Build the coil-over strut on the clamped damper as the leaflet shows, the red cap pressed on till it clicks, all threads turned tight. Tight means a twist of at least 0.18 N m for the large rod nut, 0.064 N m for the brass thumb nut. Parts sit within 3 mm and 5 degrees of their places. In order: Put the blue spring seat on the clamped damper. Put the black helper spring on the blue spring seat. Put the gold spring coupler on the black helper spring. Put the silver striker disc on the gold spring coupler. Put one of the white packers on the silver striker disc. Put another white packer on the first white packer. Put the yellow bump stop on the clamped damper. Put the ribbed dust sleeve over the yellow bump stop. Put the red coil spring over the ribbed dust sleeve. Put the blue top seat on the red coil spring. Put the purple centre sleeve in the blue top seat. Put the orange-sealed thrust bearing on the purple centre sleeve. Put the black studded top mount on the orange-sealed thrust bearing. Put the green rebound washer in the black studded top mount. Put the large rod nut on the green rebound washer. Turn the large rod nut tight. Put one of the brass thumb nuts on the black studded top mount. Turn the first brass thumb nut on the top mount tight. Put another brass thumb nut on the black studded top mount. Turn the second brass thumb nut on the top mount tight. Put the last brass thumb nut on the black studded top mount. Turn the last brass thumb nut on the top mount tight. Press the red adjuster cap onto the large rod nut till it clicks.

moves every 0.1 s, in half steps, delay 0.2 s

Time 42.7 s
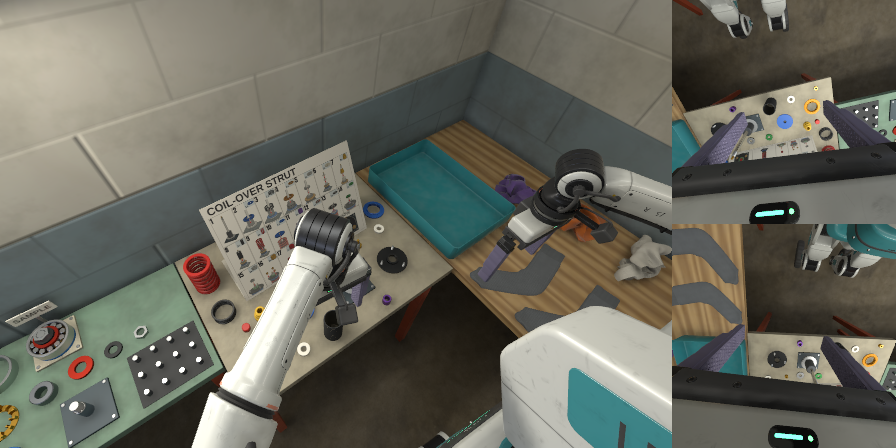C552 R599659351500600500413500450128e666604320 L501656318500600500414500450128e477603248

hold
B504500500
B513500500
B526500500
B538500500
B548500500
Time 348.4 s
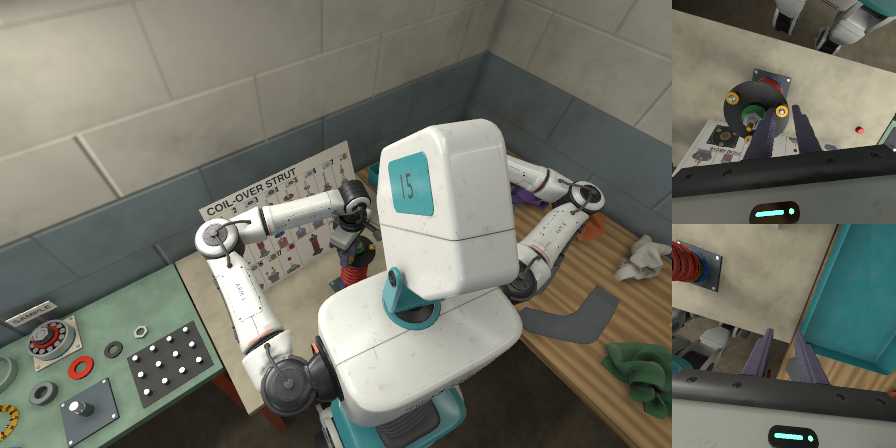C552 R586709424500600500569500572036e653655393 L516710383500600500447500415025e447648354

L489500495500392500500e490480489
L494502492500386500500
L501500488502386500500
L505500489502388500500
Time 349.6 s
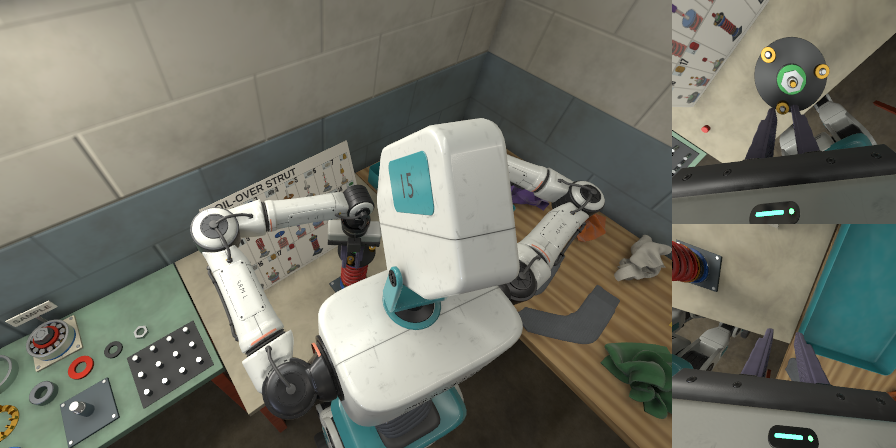C552 R586709424500600500569500572036e653655393 L518710379499600500600501508025e448636352

L504500509500388500500
L499500512500390500500
L498500510500426500500
L499500506500470500500
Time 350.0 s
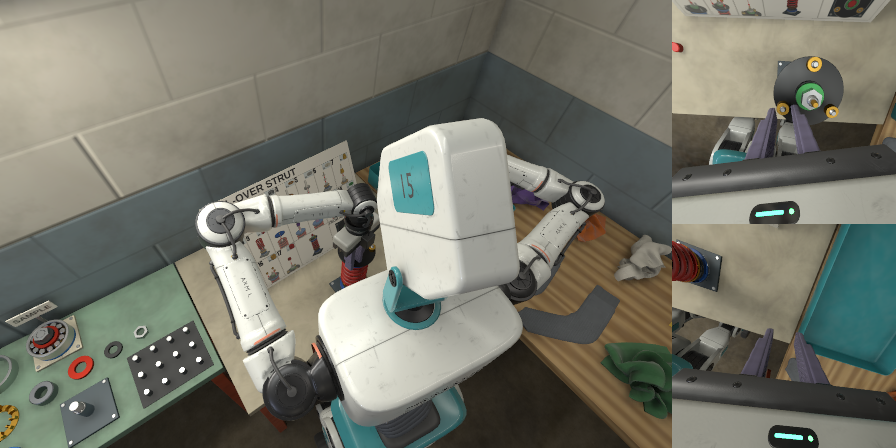C552 R586709424500600500569500572036e653655393 L519710380500600500560501580025e451631351

hold
hold
L497500503502500500485
hold
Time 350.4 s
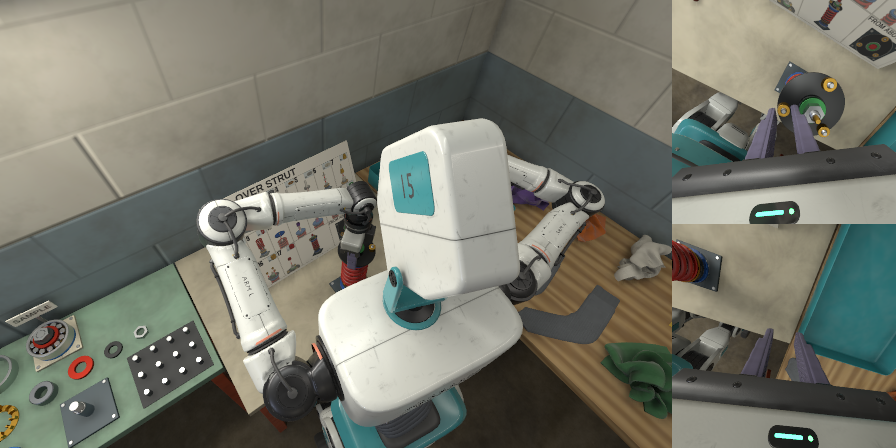C552 R586709424500600500569500572036e653655393 L519710381500600499530501596024e452629351

hold
hold
hold
L500500500500502500500
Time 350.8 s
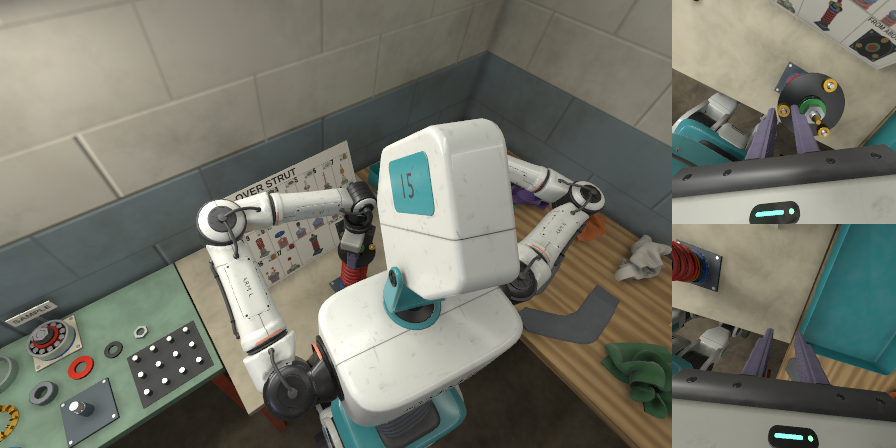C552 R586709424500600500569500572036e653655393 L519710382500600500529500596019e452629351

L500500500500504500500
L498500500500540500500
L497500497500584500500
L495500497500606500500
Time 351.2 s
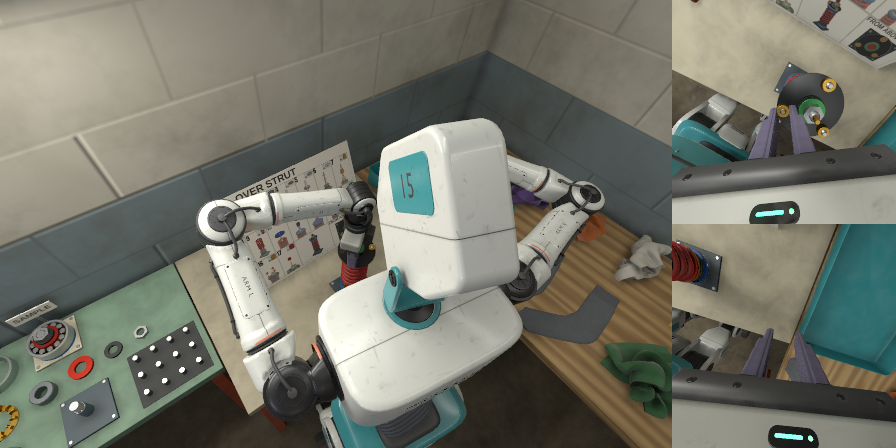C552 R586709424500600500569500572036e653655393 L519710381500600500534500594019e452629351

L495500497500612500500
L494500499500612500500
L494500500500612498500e489520501
L494500500500612498500
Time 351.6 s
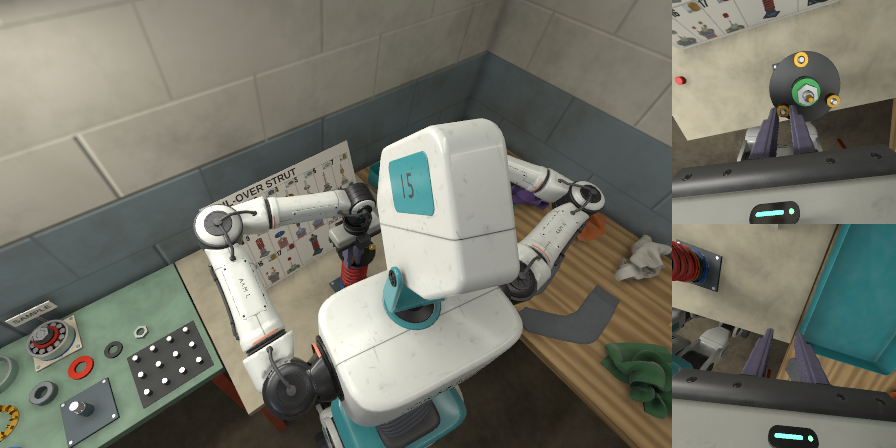C552 R586709424500600500569500572036e653655393 L518710380499600500591501542019e450634352

L493500502500612500500
L495500505500612500500
L495500505500612498500
L496500507500612498500
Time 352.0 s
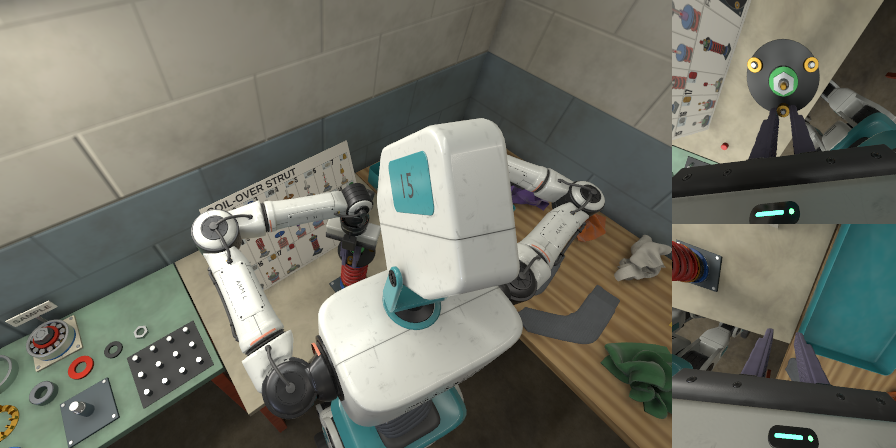C552 R586709424500600500569500572036e653655393 L516710380499600500592500460019e448639352

L498500508500612500500
L500500508500612500500
L500500508500612498500
L502500507500612498500
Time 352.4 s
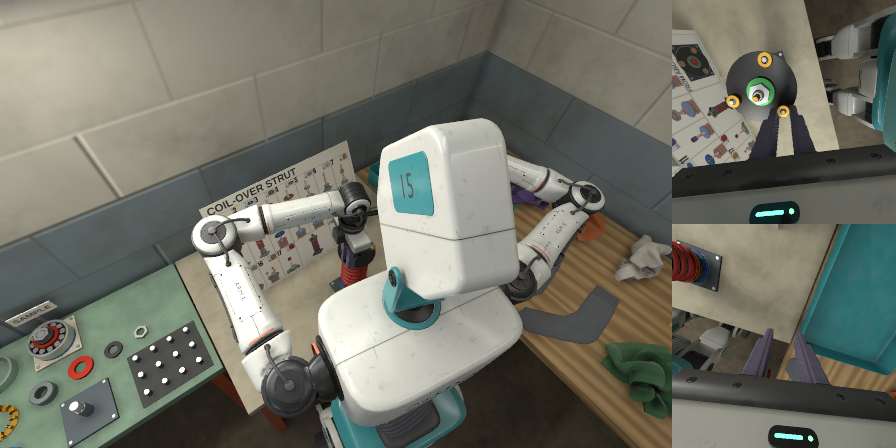C552 R586709424500600500569500572036e653655393 L515710381499600500531500405019e446644353

L504500507500610500500e505512505
L503500505500576500500
L502500500500530500500
L502500500
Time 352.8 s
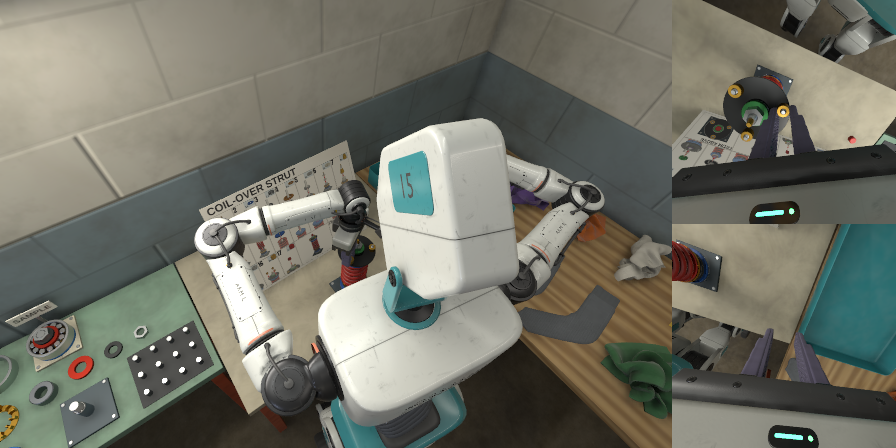C552 R586709424500600500569500572036e653655393 L516710383500600500453500412019e446648354

hold
L502500500500500500510
L502500500500500500506
hold
hold
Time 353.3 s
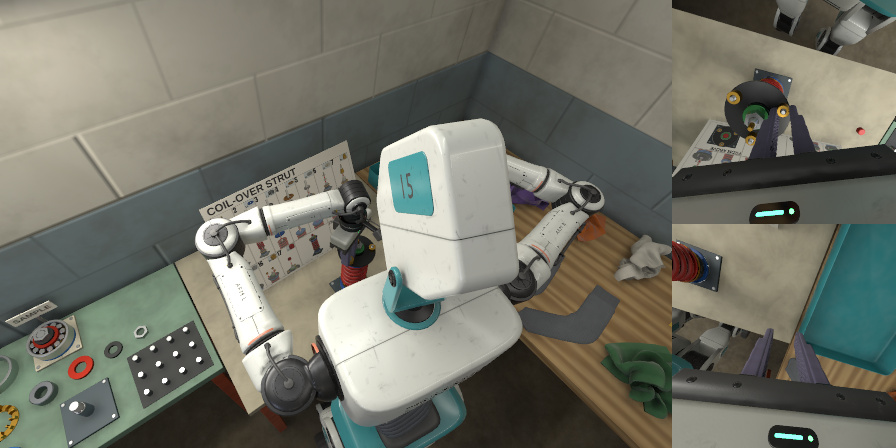C552 R586709424500600500569500572036e653655393 L516710383500600500448500415019e447648354

L503500503500496498500
L496500499500462500500
L490500498500416500500
L491500496500392500500
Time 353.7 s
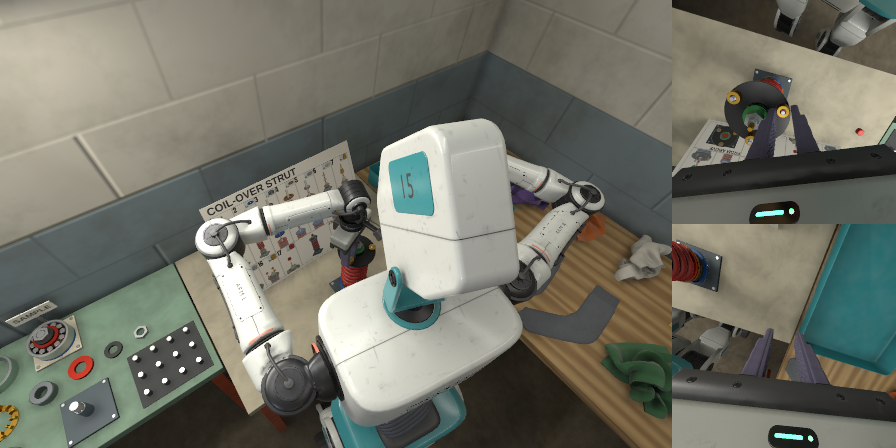C552 R586709424500600500569500572036e653655393 L516710383500600500451500413024e447648354

L496500491500388500500
L501500488500388500500e500476494
L505500489500388500500e501474494
L506500491500388500500
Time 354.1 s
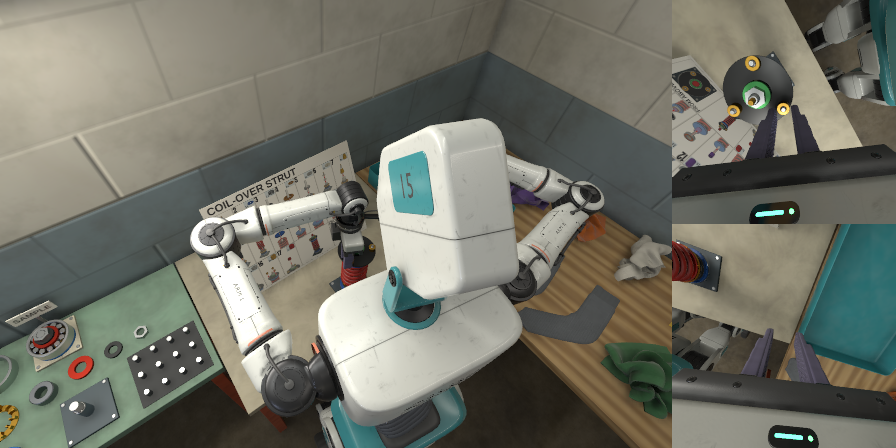C552 R586709424500600500569500572036e653655393 L514710381500600500528500404025e445645353

L508500492500388500500
L510500494500388500500
L512500495500388500500
L511500499500388500500
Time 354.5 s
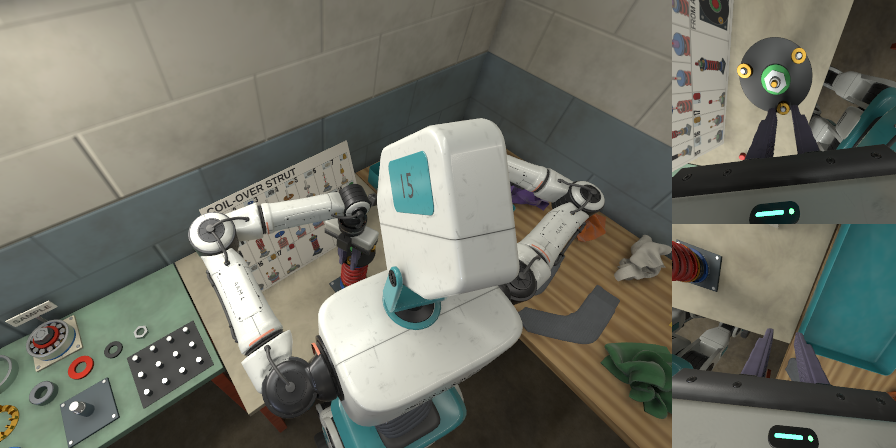C552 R586709424500600500569500572036e653655393 L516710379500600500590500457025e446640352

L512500501500388500500
L511498505500386500500e517470498
L509500506500388500500e517468496
L504500509500388500500
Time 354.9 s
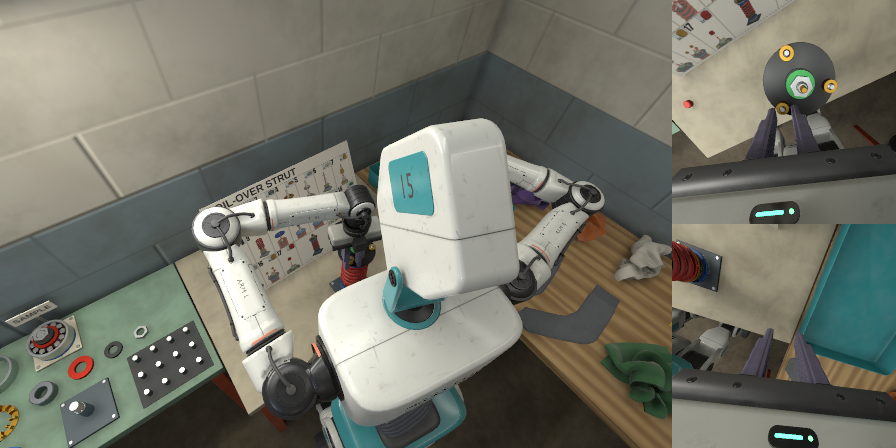C552 R586709424500600500569500572036e653655393 L518710379500600500592500539025e449636352

L499500512500390500500
L498500510500426500500
L497500505500470500500
hold
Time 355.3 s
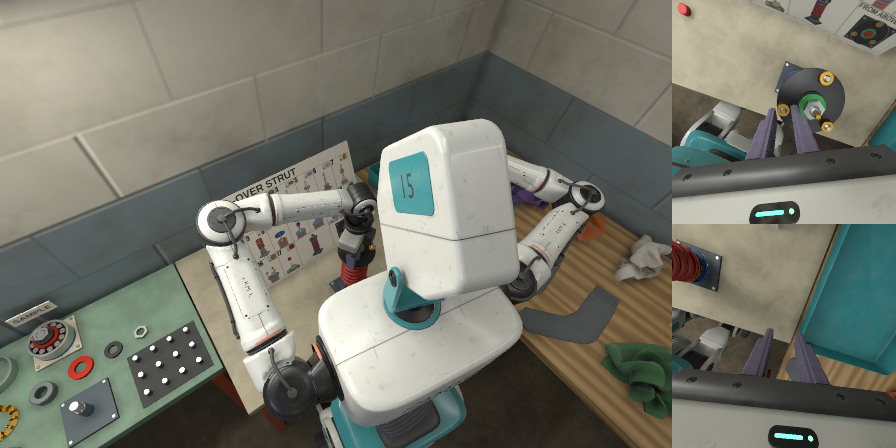C552 R586709424500600500569500572036e653655393 L519710381500600500536500593024e452629351

hold
L500500502500502500485
hold
hold
hold
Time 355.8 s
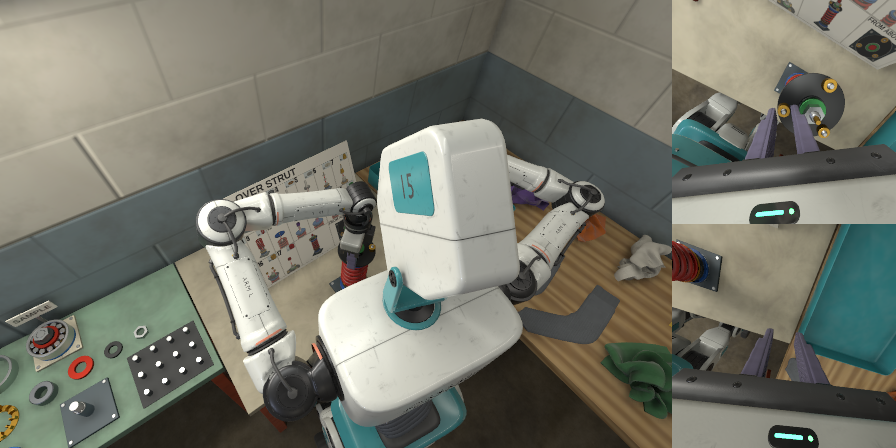C552 R586709424500600500569500572036e653655393 L519710381500600499530501596024e452629351

hold
hold
L500500500500502500500
L499500498500538500500
L497500495502584500500
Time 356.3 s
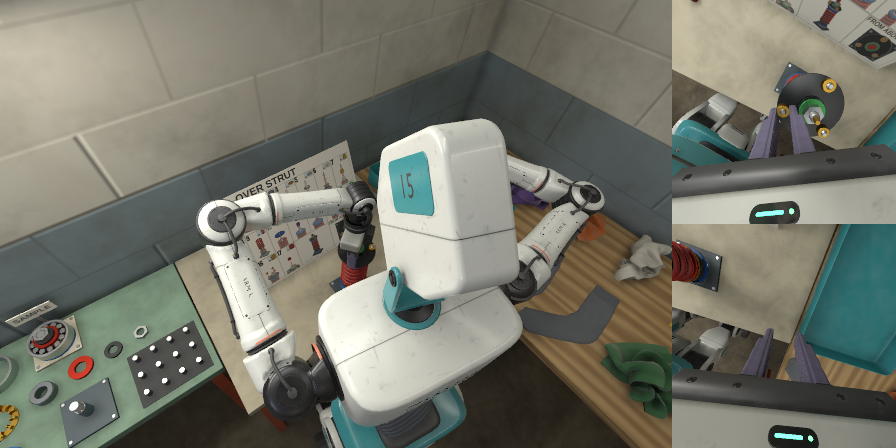C552 R586709424500600500569500572036e653655393 L519710382500600499530501595019e452629351

L495500495500606500500
L495500497500610500500
L494500499500612500500
L494500499500612500500
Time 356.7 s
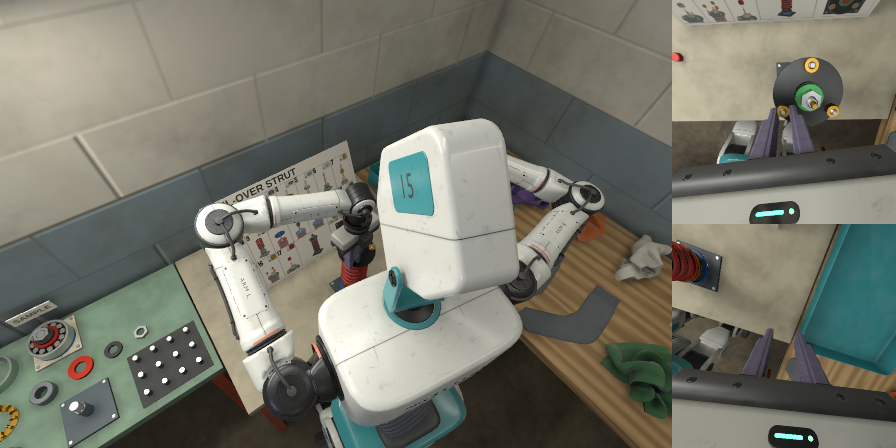C552 R586709424500600500569500572036e653655393 L518710381500600500580500560019e450632352

L494500500500612498500
L493500502500612500500
L495500503500612500500
L495500505500612500500e492514500
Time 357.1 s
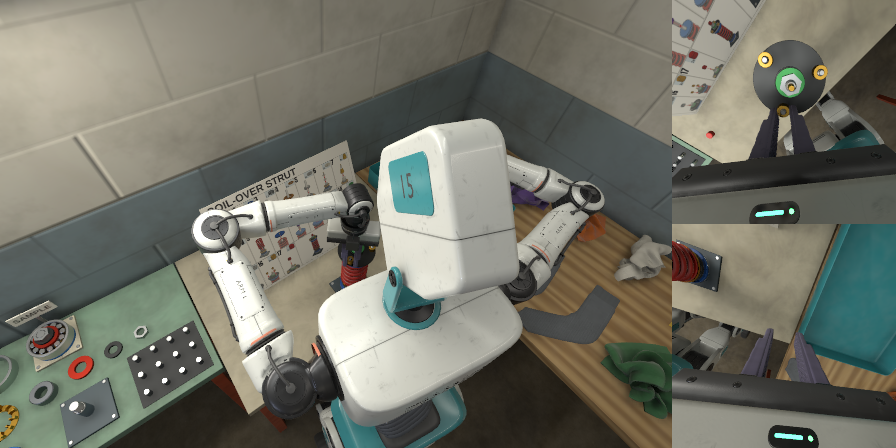C552 R586709424500600500569500572036e653655393 L517710380500600500598500480019e448638352

L497500505500612500500
L496500507500612500500
L498500508500612498500
L500500508500612500500
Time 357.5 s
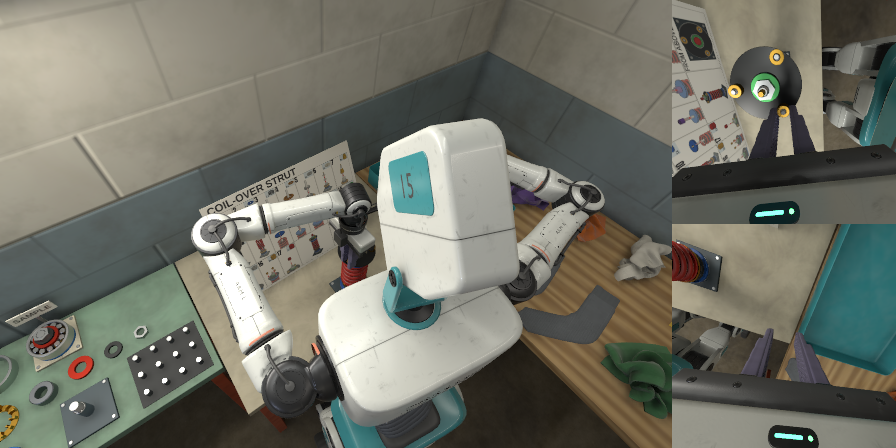C552 R586709424500600500569500572036e653655393 L516710381499600500551501414019e447642353

L502500507500614500500
L502500507500610500500
L503500505500574500500
L501500502500530500500
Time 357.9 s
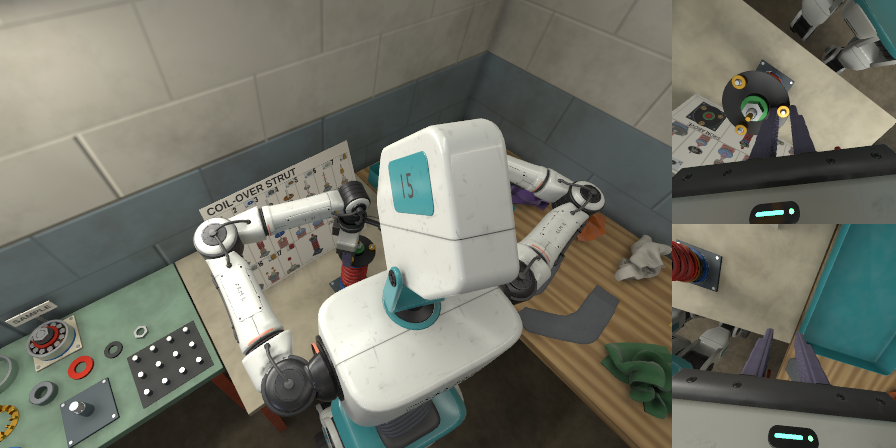C552 R586709424500600500569500572036e653655393 L515710383500600500469500405019e446647354

hold
hold
L500500500500500500510
L500500500500500500506
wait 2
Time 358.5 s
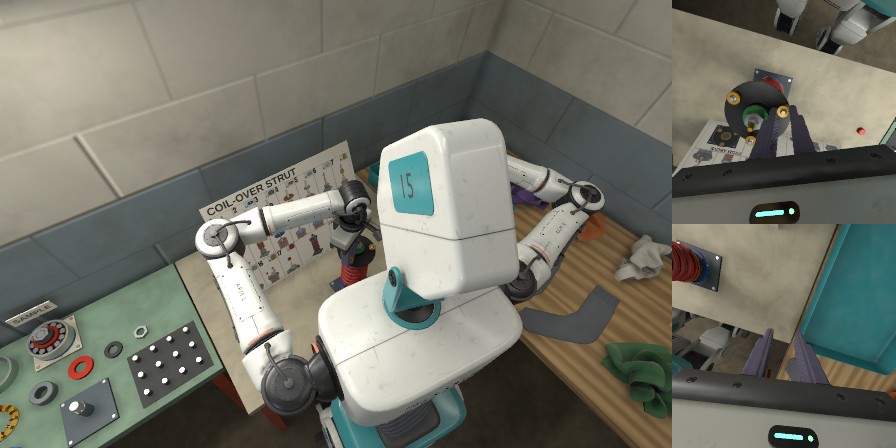C552 R586709424500600500569500572036e653655393 L516710383500600500447500415019e447648354

hold
hold
L502500500500496500500
L496500499500462500500
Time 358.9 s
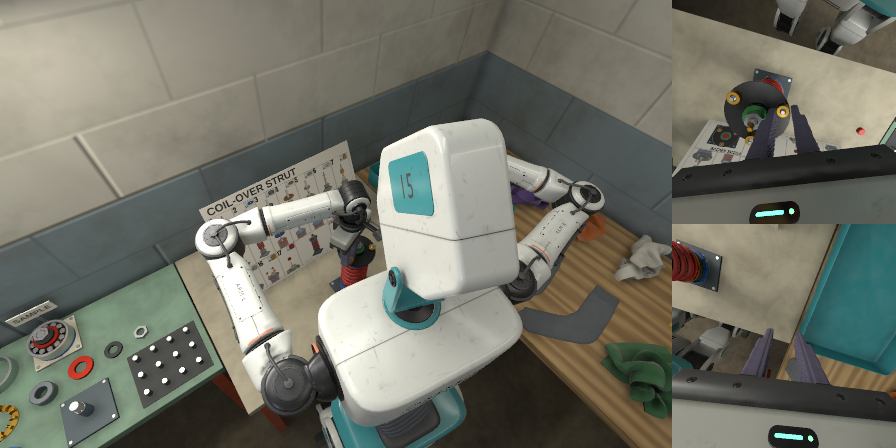C552 R586709424500600500569500572036e653655393 L516710383500600500448500415024e447648354

L490500498500418500500
L491500494500394500500e490478489
L499500489500388500500
L503500488500388500500
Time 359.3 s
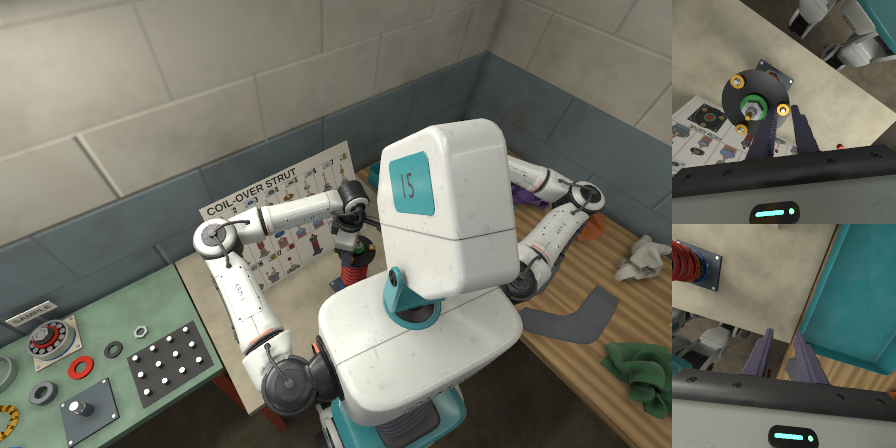C552 R586709424500600500569500572036e653655393 L514710383500600500486500401025e446647354

L505500489500388500500
L504500491500386500500
L508500492500388500500
L510500494500388500500
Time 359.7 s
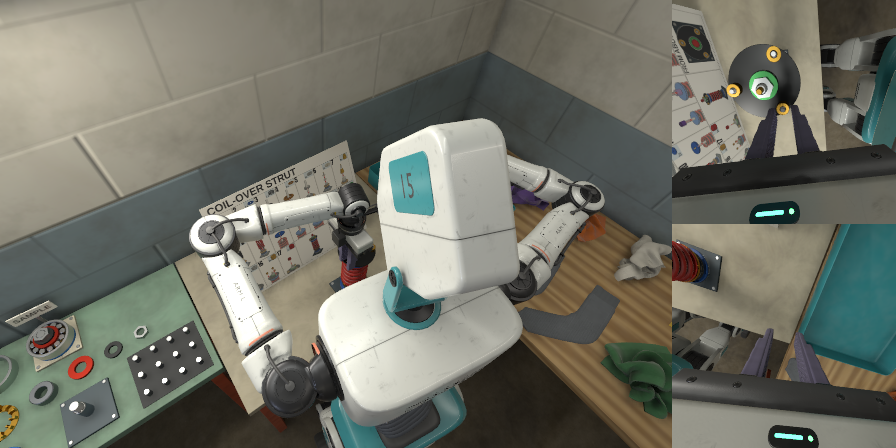C552 R586709424500600500569500572036e653655393 L515710380499600500565500424025e446643352

L511500497500388500500
L513500499500388500500
L512500501500388500500
L511500505500388500500e515470498
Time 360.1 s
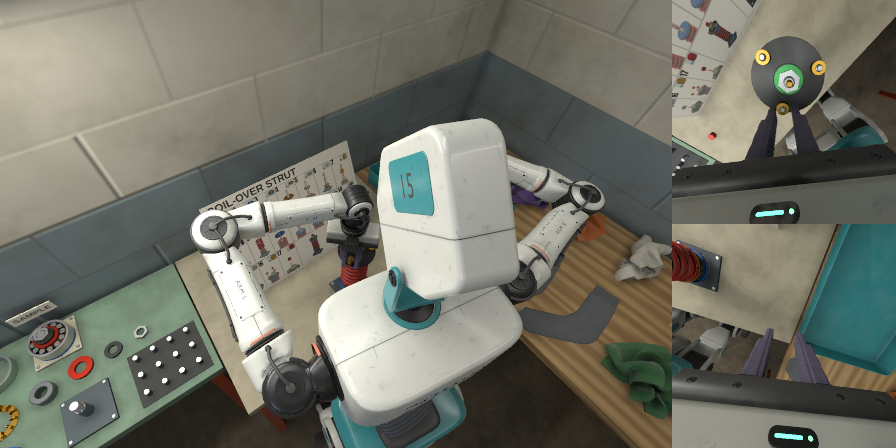C552 R586709424500600500569500572036e653655393 L517710379500600500600500498025e447638352

L509500506500388500500
L504500509500388500500
L497500512500390500500
L496500507500426500500
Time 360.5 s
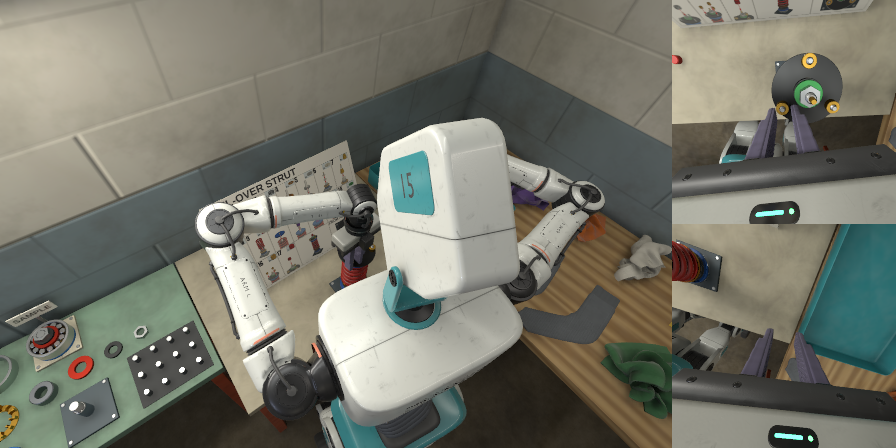C552 R586709424500600500569500572036e653655393 L519710380500600500568500573025e451632352

L499498504500470500500
L500500502
hold
L500500502502500500485
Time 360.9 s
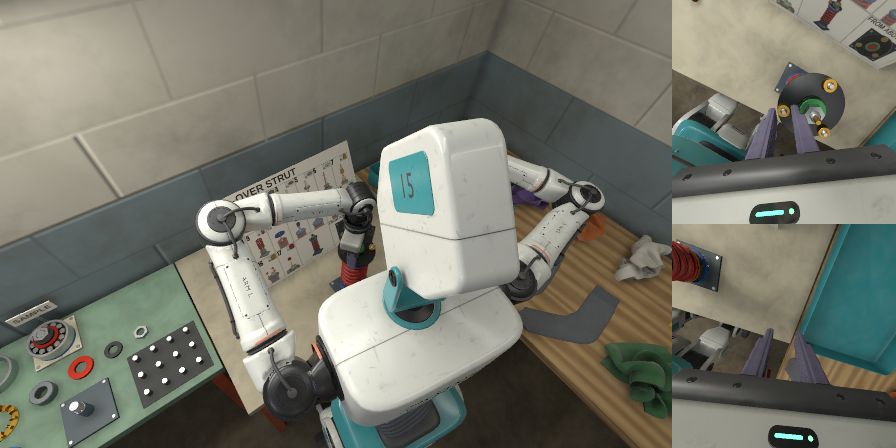C552 R586709424500600500569500572036e653655393 L519710381500600499530501596024e452629351

hold
L500500502500500500500
hold
hold
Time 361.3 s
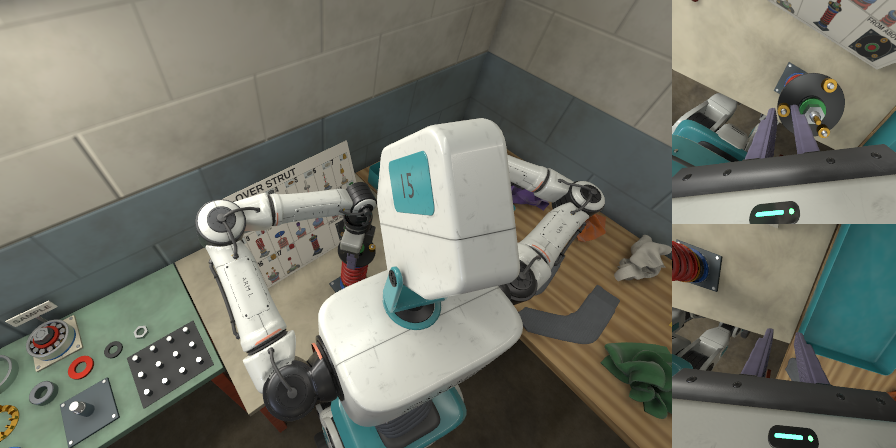C552 R586709424500600500569500572036e653655393 L519710381500600500530500596024e452629351

hold
L500500500500504500500
L499500498500538500500
L497500495500582500500
L495500495500606500500
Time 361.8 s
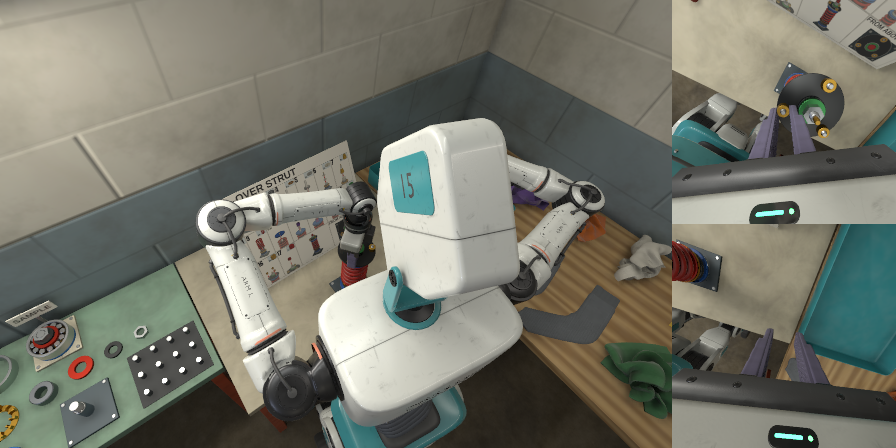C552 R586709424500600500569500572036e653655393 L519710382500600500531500595019e452629351

L495500497500612500500
L494500499500612500500
L494500499500612500500
L494500500500612500500
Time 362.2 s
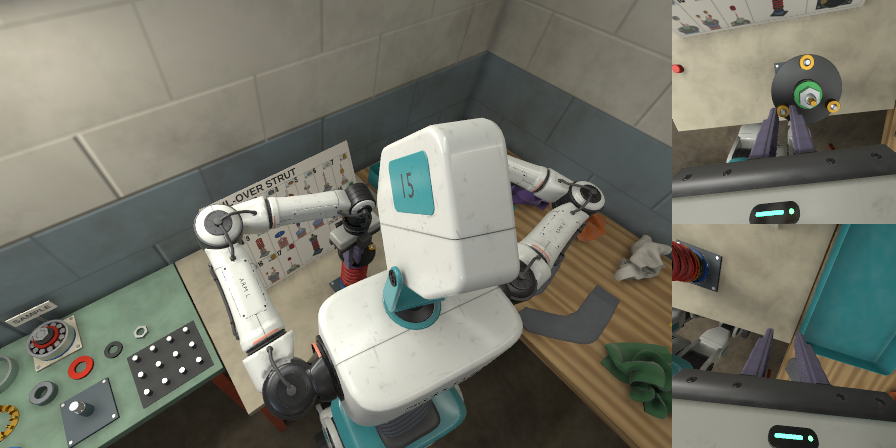C552 R586709424500600500569500572036e653655393 L518710380500600500586500552019e449634352

L493500502500612500500
L495500503500612498500e492516500
L495500505500612498500
L497500505500612500500
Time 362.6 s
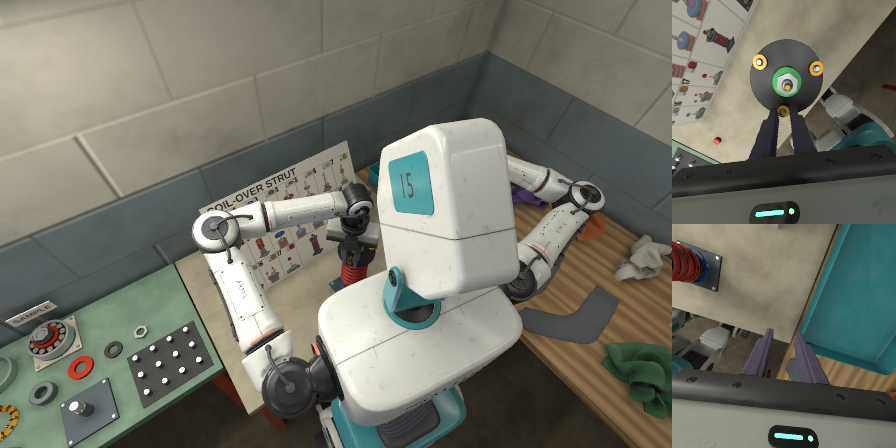C552 R586709424500600500569500572036e653655393 L517710380499600500596501470019e447640353

L496500507500614500500
L498500508500614500500
L500500508500612500500
L502500507500612498500
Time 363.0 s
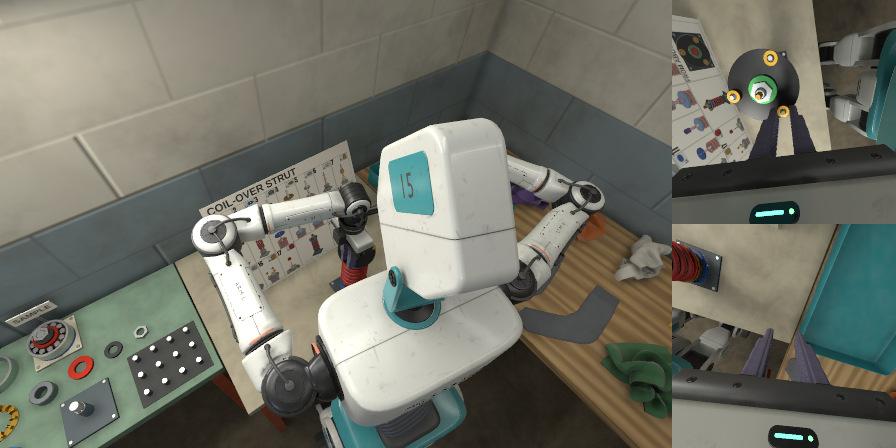C552 R586709424500600500569500572036e653655393 L516710381500600500541500409019e446644353

L502500507500608498500
L503500505500574500500
L501500502500530500500
hold
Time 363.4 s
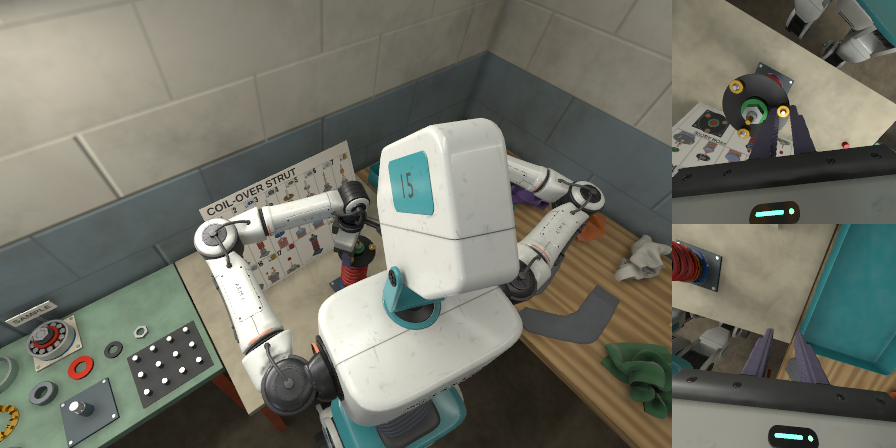C552 R586709424500600500569500572036e653655393 L516710383500600500460500408019e446648354

hold
L502500500500500500510
L502500500500500500506
hold
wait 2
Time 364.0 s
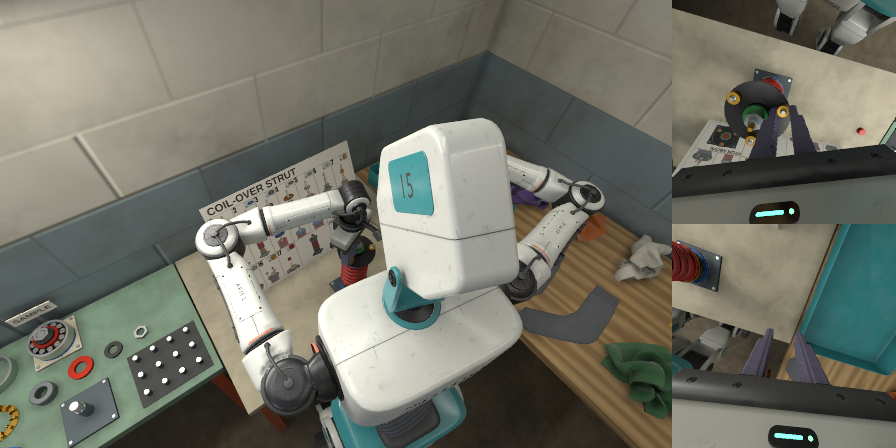C552 R586709424500600500569500572036e653655393 L516710383500600500448500415019e447649354

hold
L500500502500496500500
L496500499500462500500
L490500498500418500500
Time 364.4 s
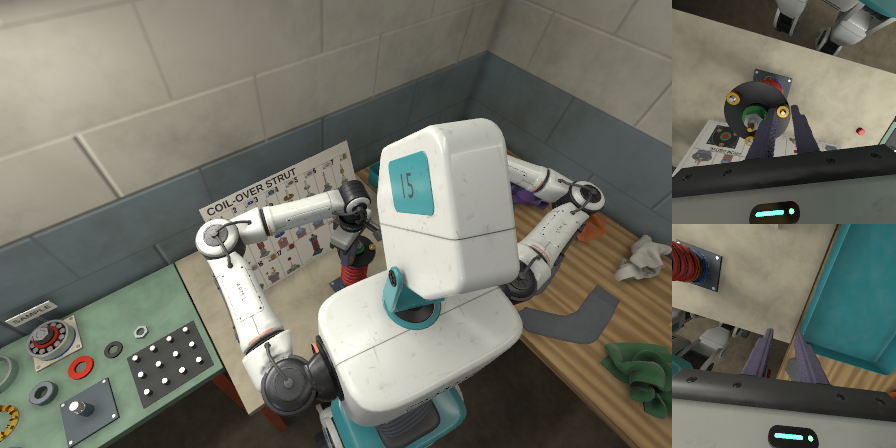C552 R586709424500600500569500572036e653655393 L516710383500600500448500415024e447648354

L491500496500392500500e490480489
L496502491500386500500
L501500488500388500500
L505500489500388500500
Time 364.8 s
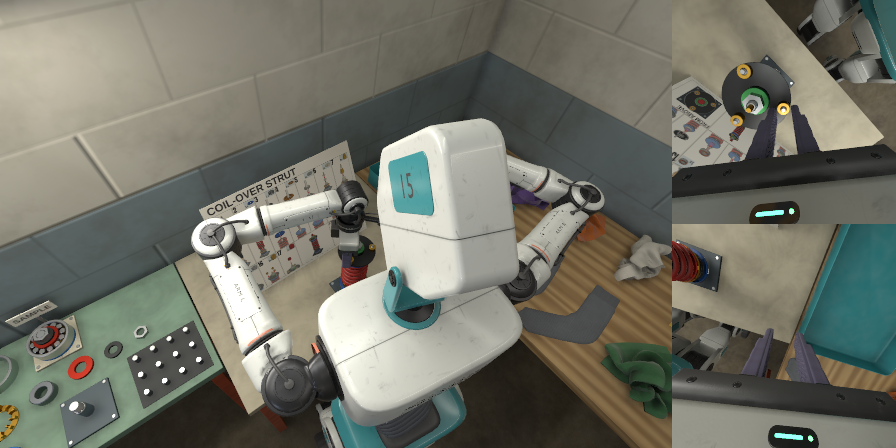C552 R586709424500600500569500572036e653655393 L514710382500600500507500400025e445646353

L506500491500388500500
L508500492500388500500
L510500494500388500500
L512500495500388502500
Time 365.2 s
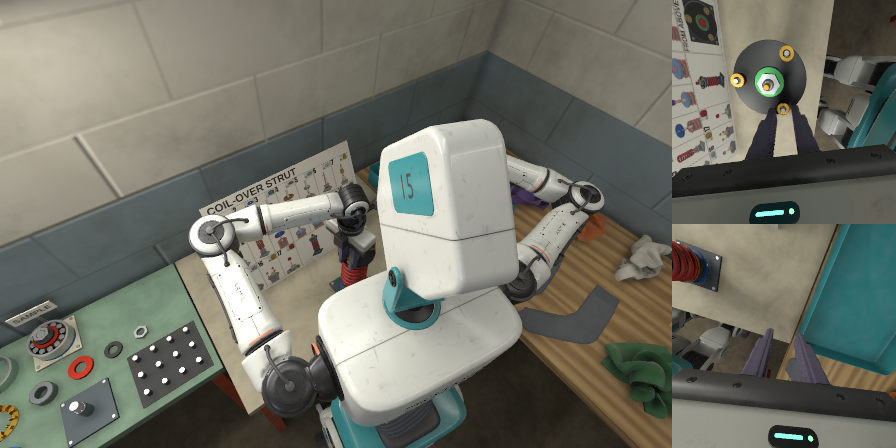C552 R586709424500600500569500572036e653655393 L515710380500600500579500439025e445642352

L513500499500388500500e515470500
L512500503500388500500
L510500502500388500500
L509500504500388500500
